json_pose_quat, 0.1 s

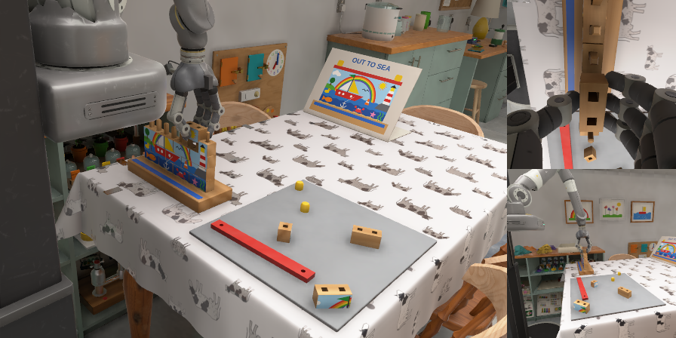R 452 197 190, 4 -1 -100, 100 0 4, 25, tips 0 -24 175, 30 24 178, 0 24 178, -30 24 177. Base. Camera -275 -646 612, 68 59 -43, 68 -73 8
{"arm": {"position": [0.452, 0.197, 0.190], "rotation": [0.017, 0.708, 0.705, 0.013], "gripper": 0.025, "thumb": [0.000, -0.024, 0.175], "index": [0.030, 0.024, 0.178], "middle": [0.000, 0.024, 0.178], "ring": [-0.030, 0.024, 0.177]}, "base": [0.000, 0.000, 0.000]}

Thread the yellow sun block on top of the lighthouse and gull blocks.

{"arm": {"position": [0.452, 0.196, 0.173], "rotation": [0.017, 0.708, 0.706, 0.014], "gripper": 0.010, "thumb": [0.000, -0.013, 0.171], "index": [0.030, 0.018, 0.176], "middle": [0.000, 0.016, 0.176], "ring": [-0.030, 0.017, 0.176]}}
